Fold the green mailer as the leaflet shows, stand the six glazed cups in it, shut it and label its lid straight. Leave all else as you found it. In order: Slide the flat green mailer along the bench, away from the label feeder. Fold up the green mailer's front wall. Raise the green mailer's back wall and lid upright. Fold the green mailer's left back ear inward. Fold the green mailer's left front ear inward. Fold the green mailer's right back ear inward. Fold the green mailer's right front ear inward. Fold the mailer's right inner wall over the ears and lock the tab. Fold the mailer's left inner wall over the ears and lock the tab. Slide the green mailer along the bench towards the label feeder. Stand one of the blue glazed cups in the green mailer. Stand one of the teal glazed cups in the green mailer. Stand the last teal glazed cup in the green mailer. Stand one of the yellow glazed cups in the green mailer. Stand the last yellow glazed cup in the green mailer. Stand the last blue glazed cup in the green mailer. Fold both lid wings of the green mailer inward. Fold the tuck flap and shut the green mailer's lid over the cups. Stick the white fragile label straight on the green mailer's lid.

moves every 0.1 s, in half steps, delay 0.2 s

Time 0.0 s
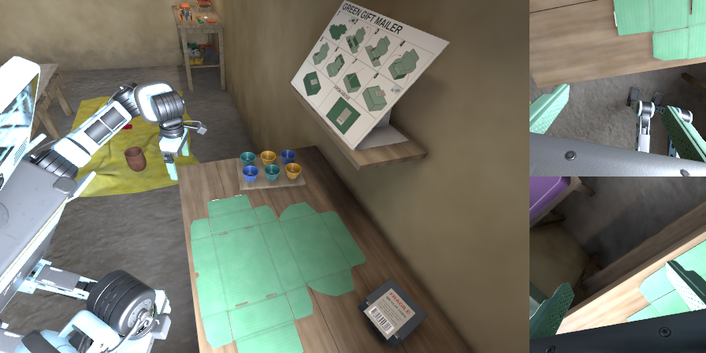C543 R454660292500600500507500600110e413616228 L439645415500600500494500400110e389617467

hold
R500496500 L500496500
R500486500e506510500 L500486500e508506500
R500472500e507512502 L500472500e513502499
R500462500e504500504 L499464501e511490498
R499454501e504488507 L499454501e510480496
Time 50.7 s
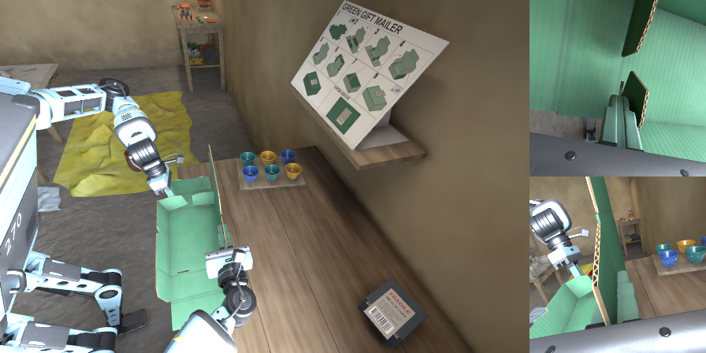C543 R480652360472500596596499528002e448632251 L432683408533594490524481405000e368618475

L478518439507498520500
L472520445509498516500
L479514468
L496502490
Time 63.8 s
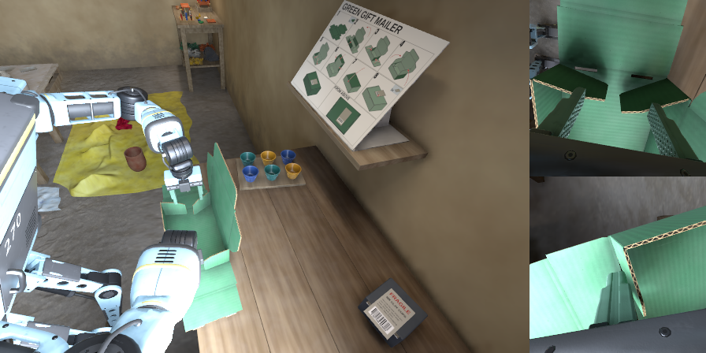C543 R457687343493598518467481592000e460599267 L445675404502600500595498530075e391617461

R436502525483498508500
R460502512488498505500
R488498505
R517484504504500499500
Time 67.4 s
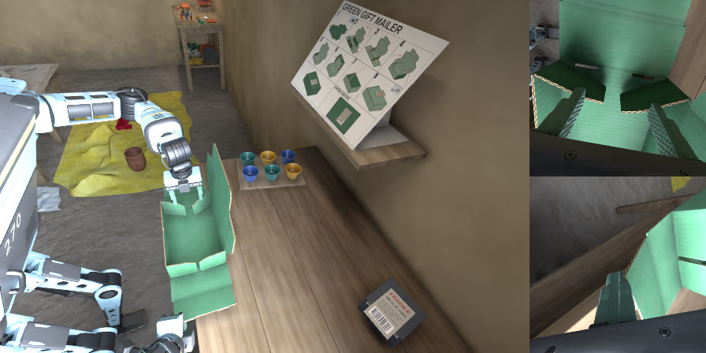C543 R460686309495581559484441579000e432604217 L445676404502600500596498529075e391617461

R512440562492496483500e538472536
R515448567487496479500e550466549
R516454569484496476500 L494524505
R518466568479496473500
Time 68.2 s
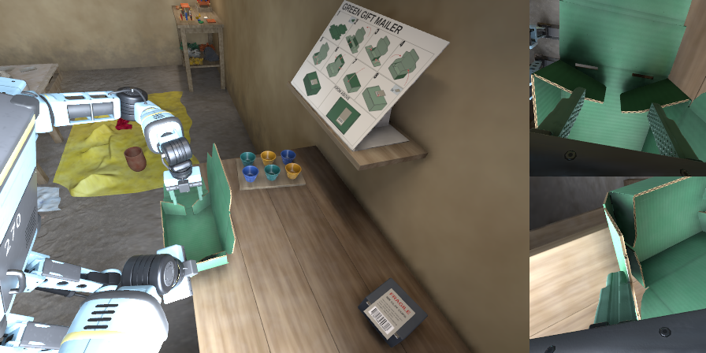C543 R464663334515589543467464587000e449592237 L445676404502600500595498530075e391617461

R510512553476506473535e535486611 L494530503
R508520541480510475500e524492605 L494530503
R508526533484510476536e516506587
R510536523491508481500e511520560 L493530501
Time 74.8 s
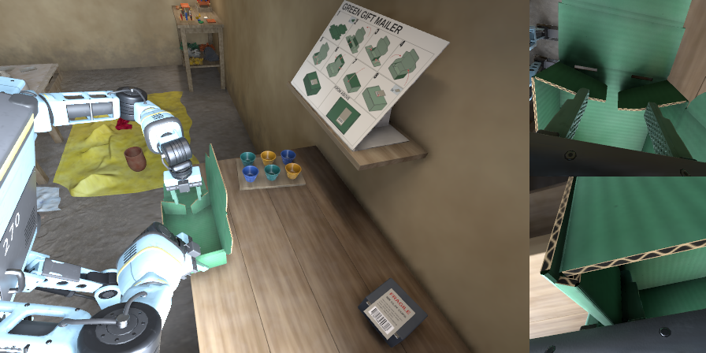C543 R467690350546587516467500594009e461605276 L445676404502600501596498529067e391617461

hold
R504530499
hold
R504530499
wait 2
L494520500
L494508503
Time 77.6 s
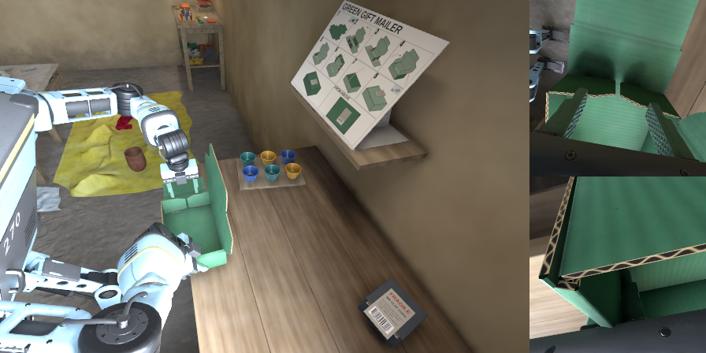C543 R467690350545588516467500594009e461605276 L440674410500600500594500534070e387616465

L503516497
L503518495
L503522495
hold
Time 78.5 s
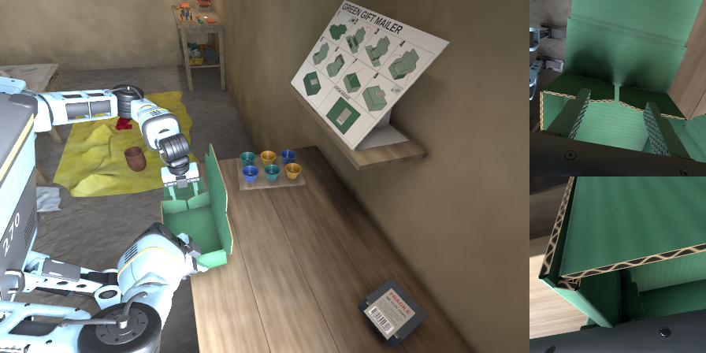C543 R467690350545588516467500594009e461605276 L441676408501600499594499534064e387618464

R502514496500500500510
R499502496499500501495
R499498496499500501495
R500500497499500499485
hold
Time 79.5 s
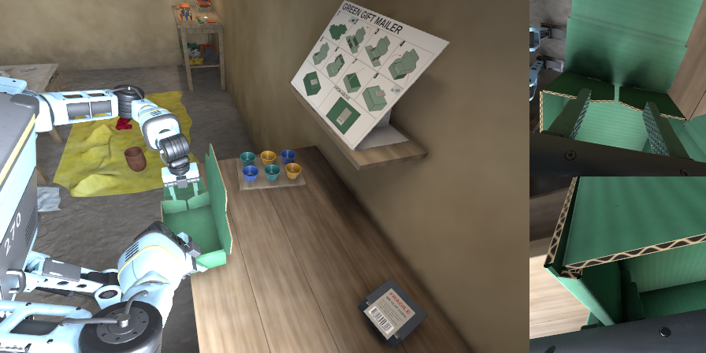C543 R467690349544589515467501594008e461604276 L441676408501600499594499534063e387618464

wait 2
R503502497501500499507
R503508497
R504512499
R504516499
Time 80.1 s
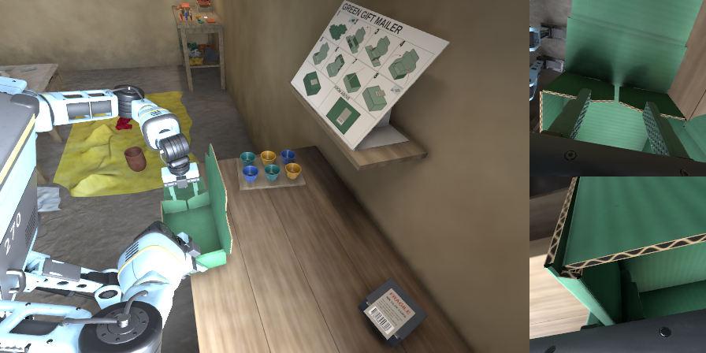C543 R467690349544589515467500594009e461604276 L441676408501600499594499534063e387618464

R504522499
R503528497
R503534497499500499507
R503536497
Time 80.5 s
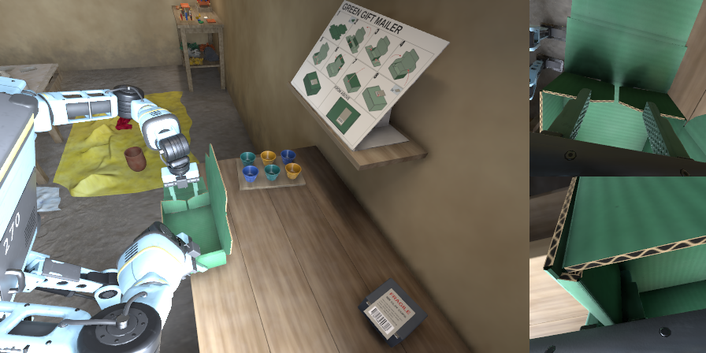C543 R467690349544588515467500594009e461605276 L441676408501600499594499534063e387618464

R503536497
hold
hold
hold
hold
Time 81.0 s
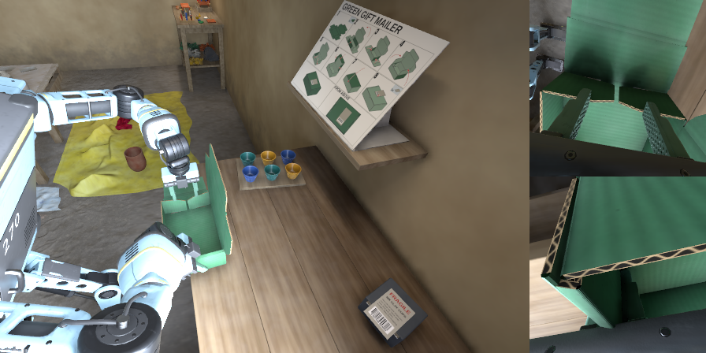C543 R467691349544589515467500594009e461605276 L441676408501600499594499534063e387618464

R504534499500500497509
R504536499
hold
R504536499
hold
R506538497
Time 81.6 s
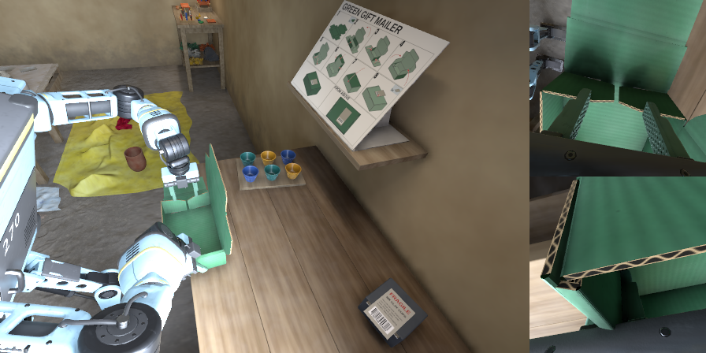C543 R466691349543589515467500594009e461605276 L441676408501600499594499534063e387618464

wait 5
R506538497
hold
hold
R503526497499500499500
R500516494497500503500
R500514494497500503500
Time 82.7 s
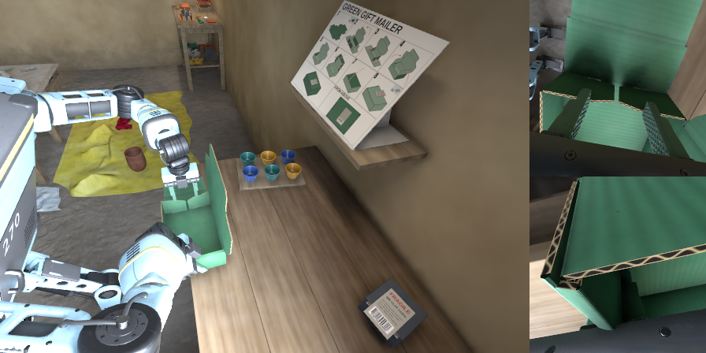C543 R466691349542589515467500594009e461605276 L441676408501600499594499534063e387618464

R502514496 L498522504503498503506
L498520504
L497518503
L497518503500500503500
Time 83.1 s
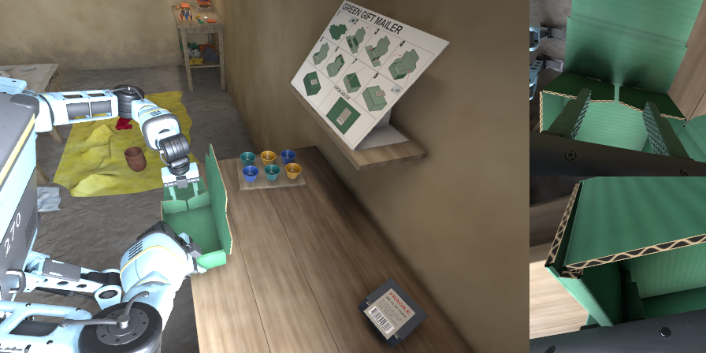C543 R466691349539591514467500594009e461605276 L441676408501600500594499534063e387618464

hold
hold
R503506497500500497510 L497514503
R504500496500500497504 L497508503
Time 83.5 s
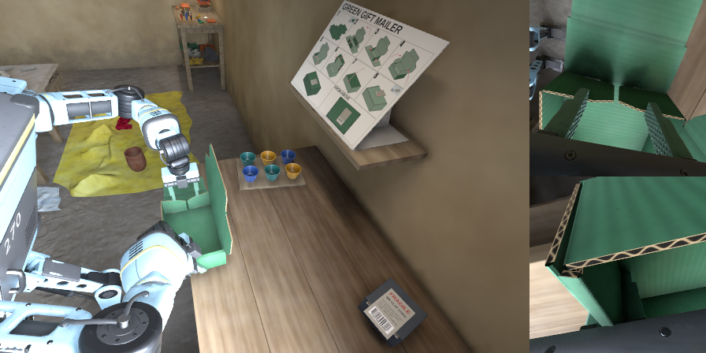C543 R466691349539591514467500594009e461605276 L441676408501600499594499534068e387618464

R503498497 L497504503
L499502501
L499502501
hold
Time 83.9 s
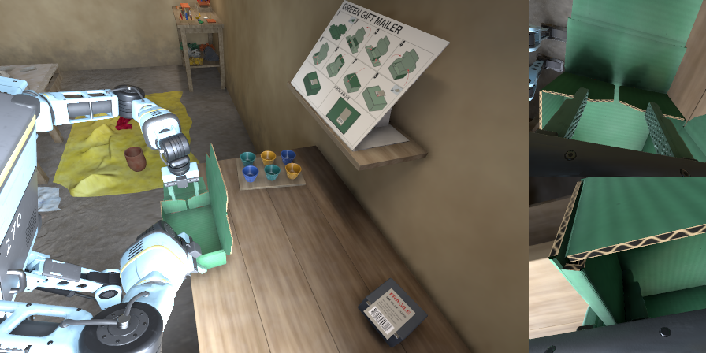C543 R466691349540591514467500594013e461604276 L441676409501600500594500534069e387617464

hold
L499504499
hold
hold
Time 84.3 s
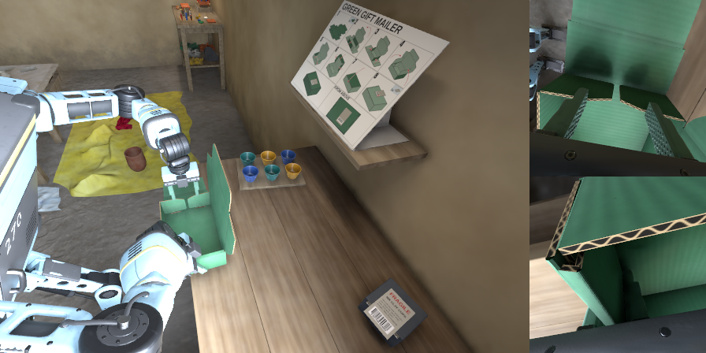C543 R466690349540590514467501594013e461604276 L441675409500600500594500534069e387617464

R501504499500500500497
hold
R501504499500500500497
hold
hold
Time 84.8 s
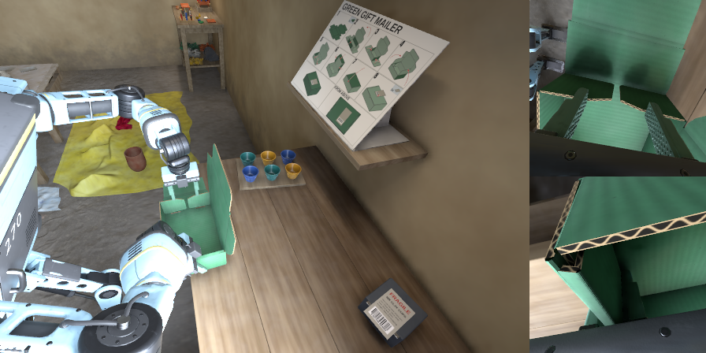C543 R466691349540591514467500594010e461604276 L441675409500600500594500534069e387617464

R500510500
R500516500
R500522500
R499524499
R499526499
hold
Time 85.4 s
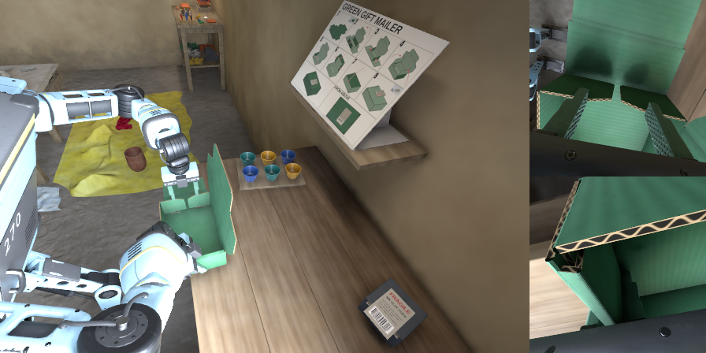C543 R466691349540590514467500594009e461604275 L441675408500600500594500534069e387617464

R499526499
hold
hold
R500526500
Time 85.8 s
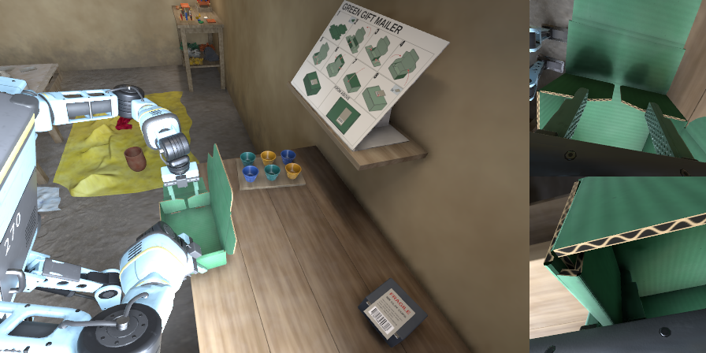C543 R466691349540590514467500594009e461605276 L441675408500600500594500534069e387617464

hold
hold
hold
L501508501
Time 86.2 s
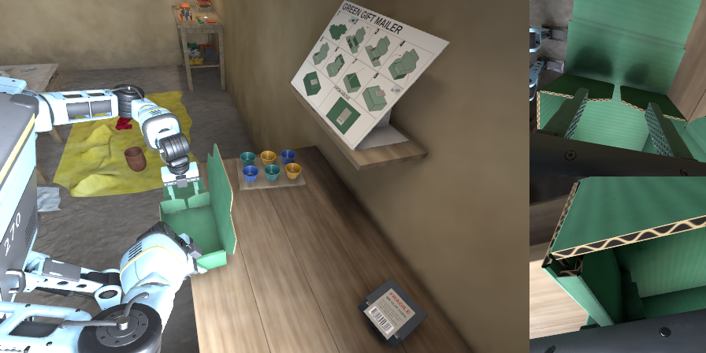C543 R466691349540591514467500594009e461605276 L441675408500600500594500534069e387617464

L503512503
L503514503
hold
hold
R500526500500500497500
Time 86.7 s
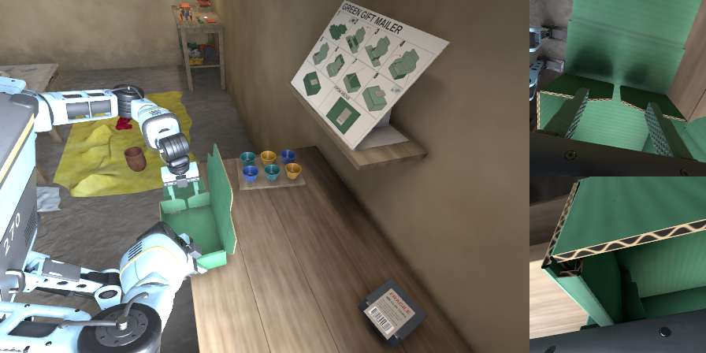C543 R466691349540591514467501594009e461605276 L441675408501600500594500534068e387617464

R500528500502500493500
R499530499503500492500
R499530499
hold
hold
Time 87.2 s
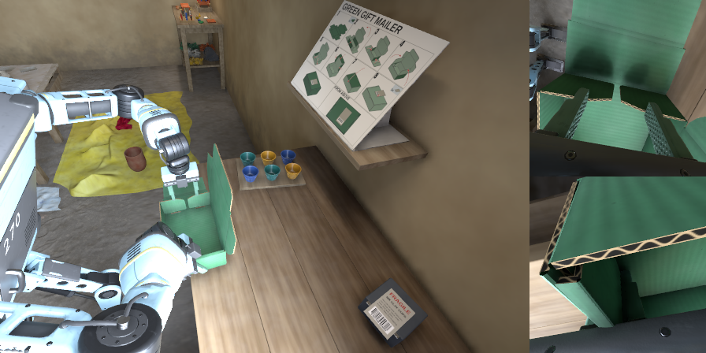C543 R466691349542590514467501594009e461605276 L441675408501600500594499534068e387617464

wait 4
L503516503
L503520503501500501494
L504522502
L504522502500500503500
hold
L503520503
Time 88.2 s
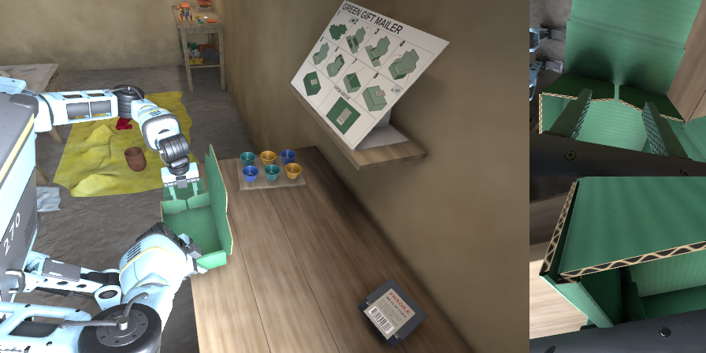C543 R466691349542590514467501594009e461605276 L441676408501600500594499534061e387618464

hold
hold
R504502502500500500500
hold
hold
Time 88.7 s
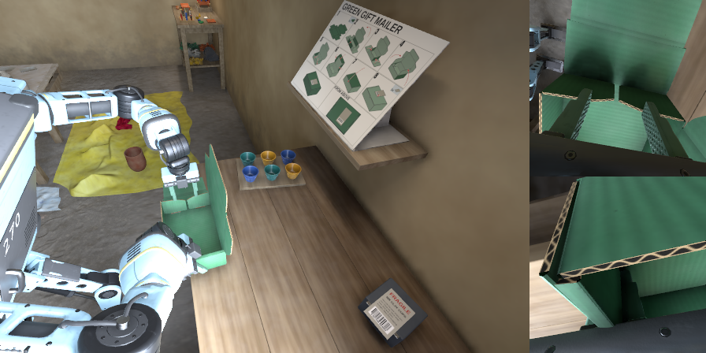C543 R466691349541590514467501594009e461605276 L441676408501600500594499534061e387618464

hold
R504502502502500496504
hold
hold
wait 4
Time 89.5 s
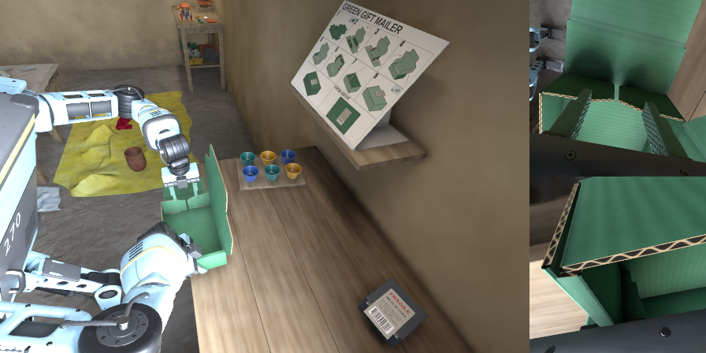C543 R466691349540591514467501594009e461605276 L441676408501600500594499534061e387618464

hold
R504506502500500497500
R504510502502500493500
R504516502
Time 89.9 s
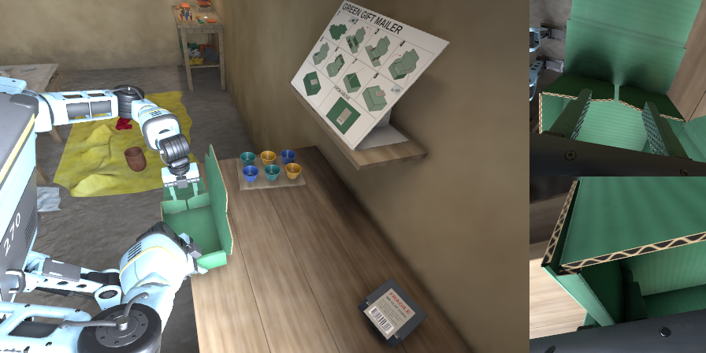C543 R467691349541590514467500594013e461605276 L441676408501600500594499534061e387618464

R501522501
R500526500
R501528499
hold
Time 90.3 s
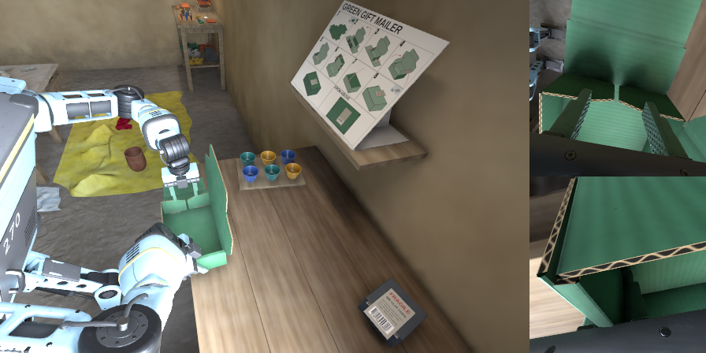C543 R467691349543589515467500594013e461606276 L441676408501600500594499534061e387618464

R504528499
R504528499
hold
hold
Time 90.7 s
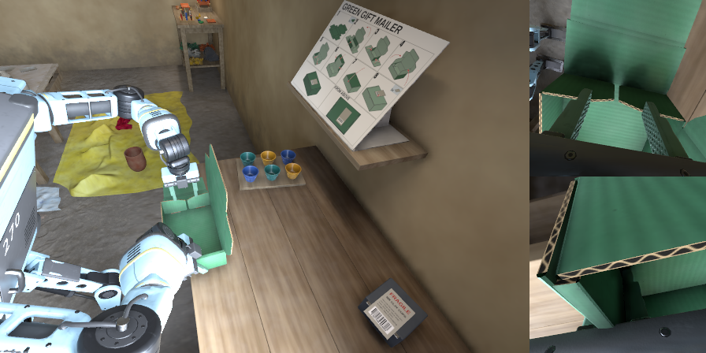C543 R467691349542590515467500594013e461606276 L441676408501600500594499534061e387618464

L503516503500500503505
L503514503
L501516504
hold
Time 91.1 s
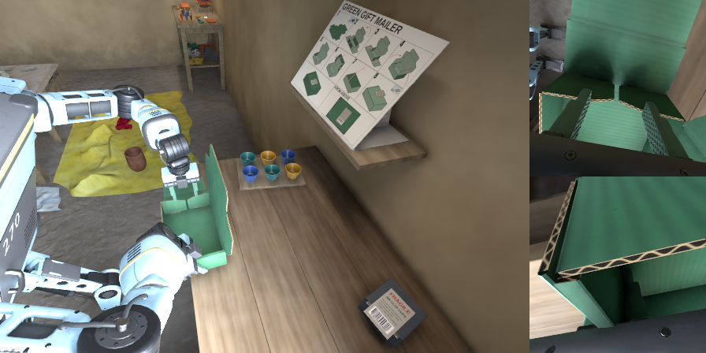C543 R467691349541590515466500594013e461606276 L441676408501600500594499534064e388618464

hold
R506530500499502490500
R507534499498502483500
R506536500497502481500
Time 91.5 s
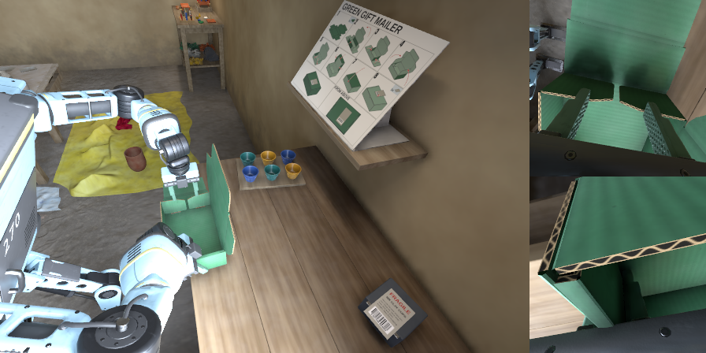C543 R467691349542590515466500594013e461606276 L441676408501600500594499534065e387618464

hold
R500540500
hold
R500538500
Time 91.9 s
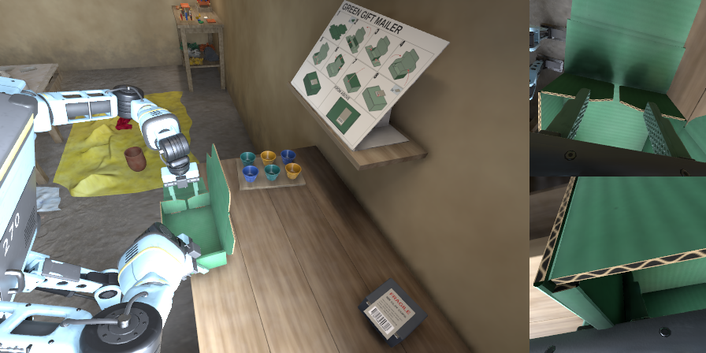C543 R467691349546588514467502594013e461606277 L441676408501600500594499534065e387618464

hold
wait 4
R501534501502502490497
R501532501503502492500
R503532500503502492497
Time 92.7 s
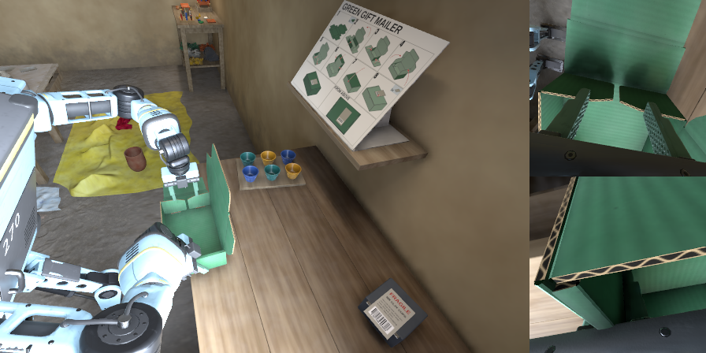C543 R467691349545588514466502594013e461606277 L441676408501600500594499534065e387618464

R501532499
hold
hold
R503530500
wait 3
R503526500502500490495
R503522500502500490495 L503512503
R503522500502500490495 L501496504
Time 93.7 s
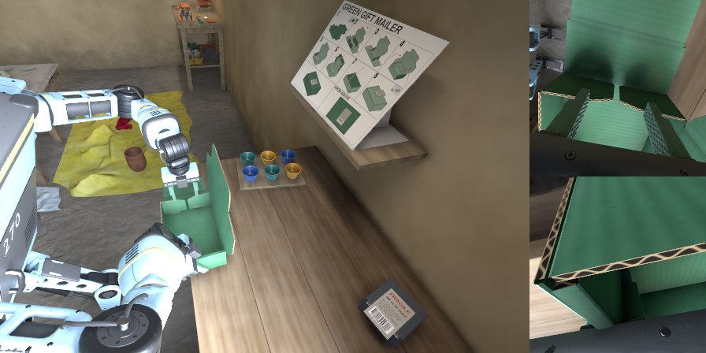C543 R467691349545588515467501594009e461606276 L441676408501600500594499534065e387618464

L501478504499500501488
L501472504489508494500
L497478503480516486483
R503524500 L493486507474520483500
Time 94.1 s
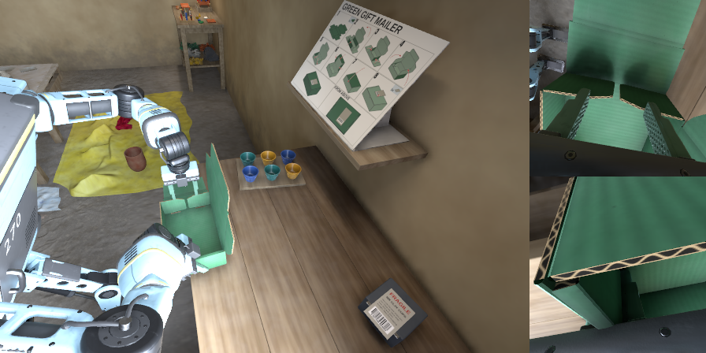C543 R467691349547587516467501594009e461606276 L441673409500600499594500534058e387617464

L488490511476522482492
L482496522482526483500
L476502530490530482493
L471508537494532481500
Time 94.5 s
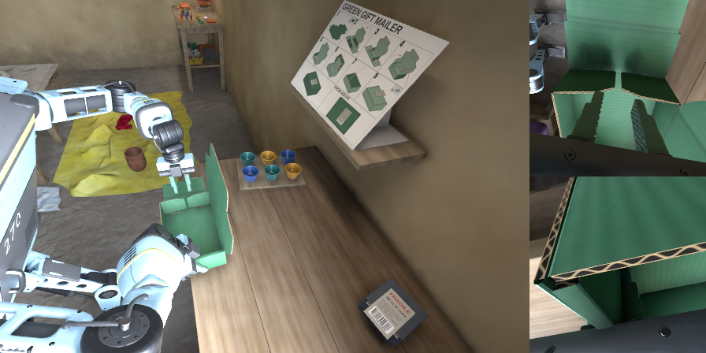C543 R467691349547587516467501594009e461606276 L439669410511598482597493521033e376616472

L469510541497532481493
L468508542498534483500
L469508541498534483493
L468510539498534483500
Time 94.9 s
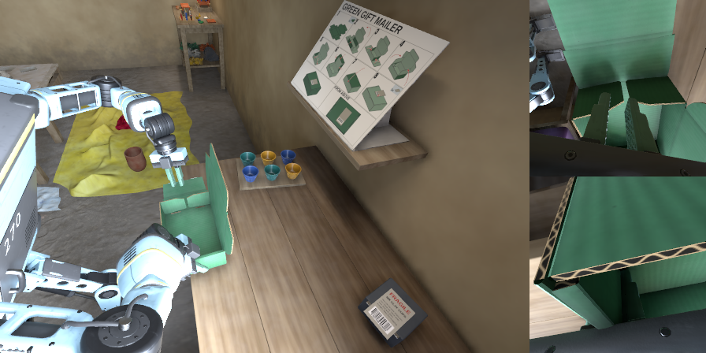C543 R467691349547587516467501594009e461606276 L433670417519595474598480499019e361616478

L468510539498532480496
L468510542498534480500
L469512541498534483495
L472518541500534482500
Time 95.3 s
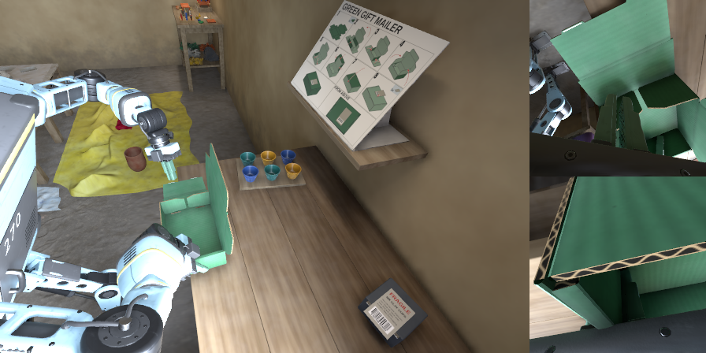C543 R467691349547587516467501594009e461606276 L426671425524592468592468478006e345613482

L474526540501532480500
L475532538501532480500
L478538538501532480500
L481542539503532479500
